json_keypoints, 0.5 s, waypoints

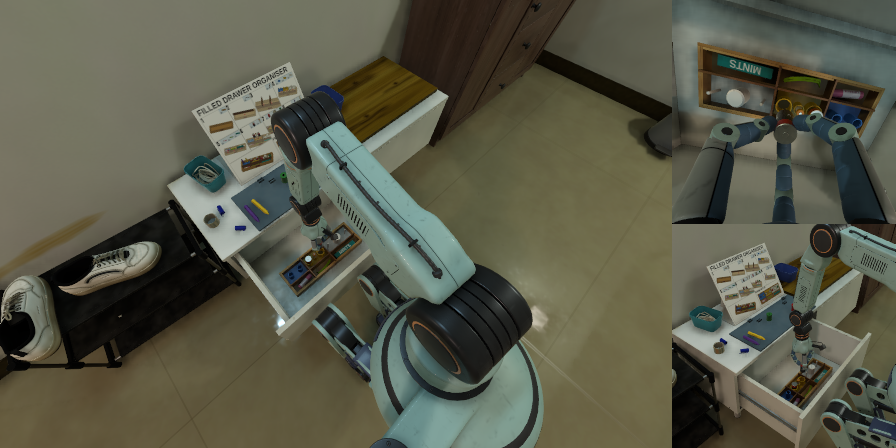R 413 -59 140, -13 -2 -99, 31 95 -6, 21, tips 0 -17 146, 17 10 146, -16 9 146. Base. Camera 72 167 1048, 34 -32 -89, -68 -73 0
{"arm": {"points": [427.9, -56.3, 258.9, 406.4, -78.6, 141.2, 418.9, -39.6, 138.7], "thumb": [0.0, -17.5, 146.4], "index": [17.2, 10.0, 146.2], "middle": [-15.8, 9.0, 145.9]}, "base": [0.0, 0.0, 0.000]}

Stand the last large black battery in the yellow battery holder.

{"arm": {"points": [426.7, -55.8, 216.7, 409.3, -71.8, 98.4, 415.9, -46.6, 96.9], "thumb": [0.0, -8.7, 142.5], "index": [7.2, 4.0, 141.2], "middle": [-7.8, 4.0, 141.9]}, "base": [-0.1, 0.1, 0.000]}
